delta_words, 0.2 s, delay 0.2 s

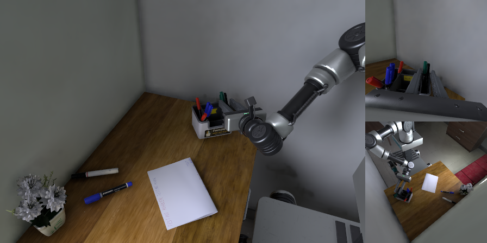R 163 566 792, -25 23 94, 97 1 25, 30. Camera 670, 0 64 77, 100 -1 0

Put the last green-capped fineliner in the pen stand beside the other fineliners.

R right 4 up 29 near 14
